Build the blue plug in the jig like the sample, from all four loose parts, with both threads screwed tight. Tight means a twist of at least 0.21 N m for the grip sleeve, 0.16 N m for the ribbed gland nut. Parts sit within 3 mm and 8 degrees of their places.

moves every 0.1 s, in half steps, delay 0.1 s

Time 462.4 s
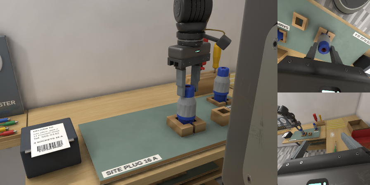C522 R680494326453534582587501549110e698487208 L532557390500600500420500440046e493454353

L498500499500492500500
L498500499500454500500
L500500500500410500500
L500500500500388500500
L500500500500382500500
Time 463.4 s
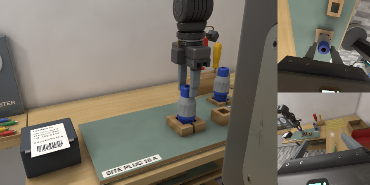C522 R680494326453534582587501549110e698487208 L532557390500600500544500410046e487464355

L498500499500384500500e496508501
L500500500500384500500
L502500499500392500480e500498500
L501502498500430500500
L500498500500474500500
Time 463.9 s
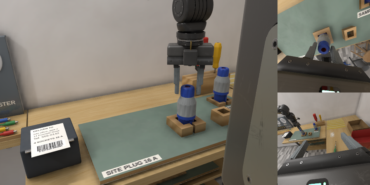C522 R680494326453534582587501549110e698487208 L532558390500600500600500492046e486467355

hold
hold
hold
L500500500500548500500
L500500500500594500500
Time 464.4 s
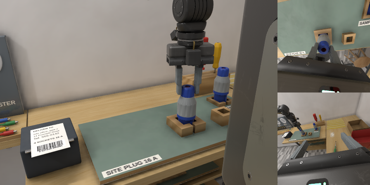C522 R680494326453534582587501549110e698487208 L532557390500600500600500501037e486467355

L500500500500616500500e512468495
L500500500500618500500
L500500500500618500500
L500500500500618500500
L498500499500618500500e509482496
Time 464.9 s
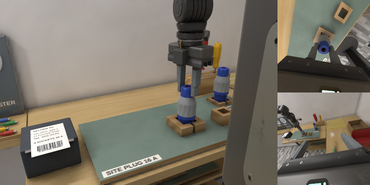C522 R680494326453534582587501549110e698487208 L532557390500600500551500414037e489460354

L498500499500614500500e505490497
L500500500500604500500e498500499
L500500500500590500500
L500500500500572500500e500500500
L500500500500554500500
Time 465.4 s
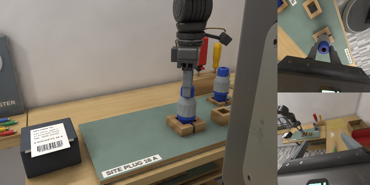C522 R680494326453534582587501549110e698487208 L532557390500600500463500407037e490458354

L498500499500538500500
L500500500500524500500
L500500500500512500500
L500500500500506500500
hold
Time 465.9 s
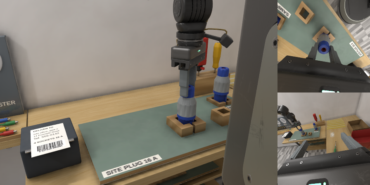C522 R680494326453534582587501549110e698487208 L532557390500600500442500419036e491457354

hold
L500500500500502500516
hold
hold
hold
hold
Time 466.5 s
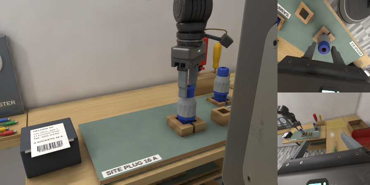C522 R680494326453534582587501549110e698487208 L532558390500600500441500419052e491457354

hold
L498488499500496500500
L498472499502488501503
L498446501506476500500
L491426502513464497513
L477418502524460494500
